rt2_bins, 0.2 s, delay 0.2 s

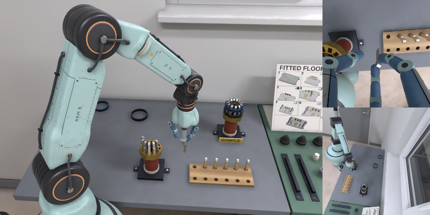R 268 -328 1033, 1 -1 -100, -57 -82 0, 25, tips 0 -34 147, 13 5 149, -12 5 149. Base. Camera -472 -295 1755, 78 5 -62, 6 -100 -1

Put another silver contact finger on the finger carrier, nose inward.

0 126 150 142 131 127 66 237 128 128 128 128 128 128 128 128 128 128 128 128
